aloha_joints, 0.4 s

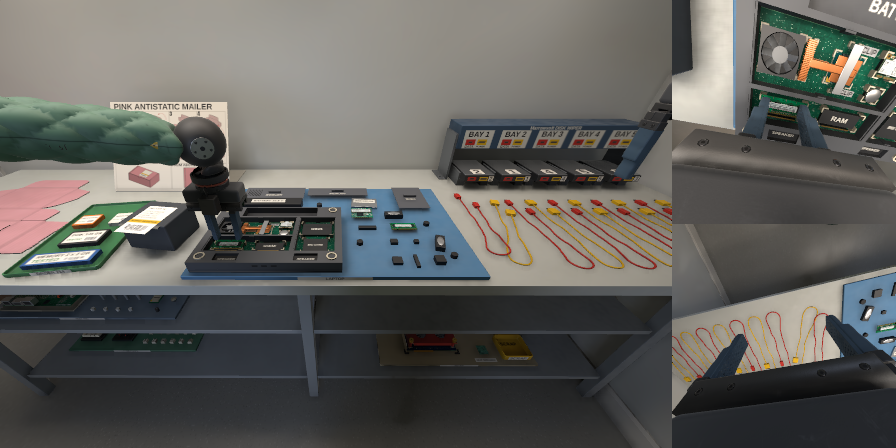R joints 6 110 16 119 -62 98 -148, 525 -511 1104, 0 0 -100, 0 100 0, 110. L joints 127 55 -123 124 -74 78 62, 625 249 910, 0 0 -100, 0 -100 0, 40. Torso joints 479. Head 0 33. Camera 147 -2 1257, 83 0 -56, 0 -100 0
[2.218, 0.952, -2.142, 2.164, -1.289, 1.353, 1.076, 0.36, 0.105, 1.922, 0.273, 2.072, -1.077, 1.712, -2.575, 1.00, 0.479, 0.001, 0.584]

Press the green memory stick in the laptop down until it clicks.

[2.207, 0.952, -2.146, 2.168, -1.303, 1.344, 1.080, 0.36, 0.105, 1.922, 0.273, 2.073, -1.077, 1.712, -2.575, 1.00, 0.479, 0.001, 0.584]
